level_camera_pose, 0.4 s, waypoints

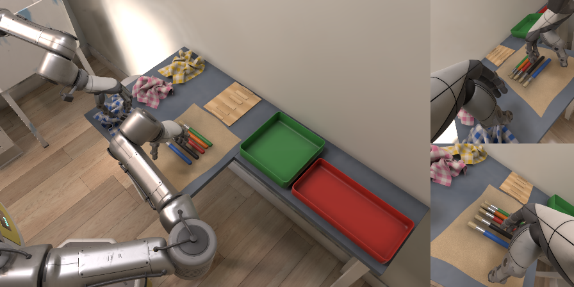R -222 887 597, -21 98 -5, 68 18 71, 87, tips 10 -1 134, 24 102 137, 6 103 135, -11 103 131. L -376 816 696, 5 99 -12, -91 0 -42, 36, tips 14 -25 134, 25 -77 136, 6 -77 135, -11 -78 131. Base. Camera 968, -6 83 56, 100 7 0
R444722399479598495568518571087t500500500i500500500m500500500r500500500 L406704424505599488409500458036t500500500i500500500m500500500r500500500 B500500500

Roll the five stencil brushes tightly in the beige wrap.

R446722395483598499566513574074t501508501i501498499m500495500r500494500 L412711418507599488415500447035t500499500m500501500r500501500
